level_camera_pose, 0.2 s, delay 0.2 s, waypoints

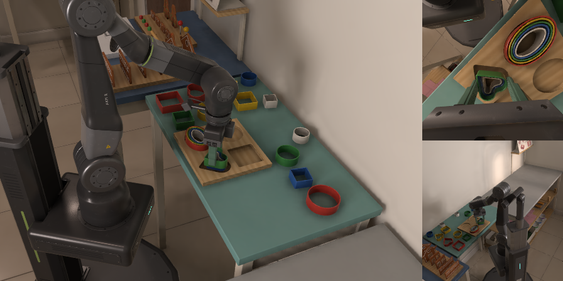R 46 832 951, 0 100 0, 26 0 97, 59. Base. Camera 877, 3 64 77, 100 -4 0
R511708488500600500526500597059 B500500500

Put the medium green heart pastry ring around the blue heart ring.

R511711487500600500526500597066 B500499500
